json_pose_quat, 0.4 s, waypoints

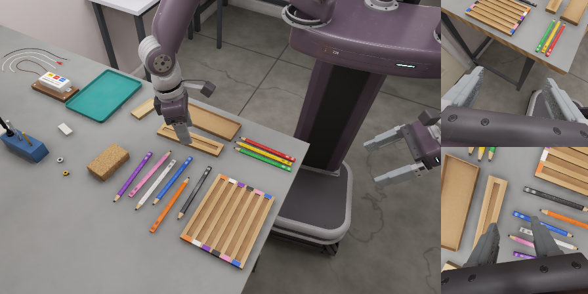R 402 -413 916, -2 19 -98, 94 33 4, 50. L 387 39 946, 20 -70 -68, -98 -20 -8, 94. Camera 899 -180 1522, -61 -17 -78, -29 96 1
{"right": {"position": [0.402, -0.413, 0.916], "rotation": [0.066, -0.574, -0.813, -0.072], "gripper": 0.050}, "left": {"position": [0.387, 0.039, 0.946], "rotation": [0.221, 0.701, -0.591, 0.332], "gripper": 0.094}}

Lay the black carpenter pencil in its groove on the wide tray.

{"right": {"position": [0.435, -0.394, 0.895], "rotation": [-0.018, -0.346, -0.938, -0.006]}, "left": {"rotation": [0.221, 0.700, -0.591, 0.333]}}
